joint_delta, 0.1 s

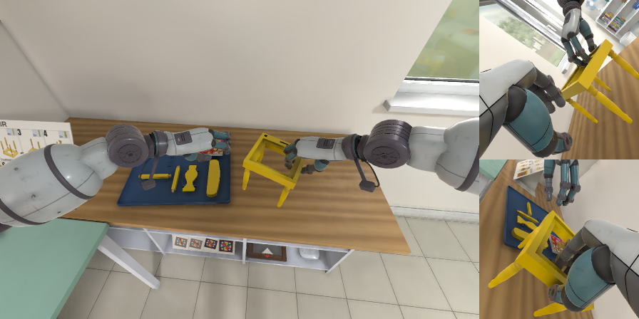R joints 117 63 -114 122 77 -19 -11, 626 -131 213, 30 16 -94, 32 91 25, 23, tips 22 36 152, 30 79 155, 5 80 155. L joints 50 62 -39 126 73 -28 -31, 631 132 245, 53 -31 -79, -23 84 -49, 46, tips 21 -25 153, 34 -91 154, 9 -91 154. Torso joints 497. Base. Head 6 46. Camera 185 8 685, 69 7 -72, 10 -99 0

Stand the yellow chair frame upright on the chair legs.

R523476484499539431440485t502531489i499480493m501485494 L500500500501499500501500t500501500i500501500m500501500
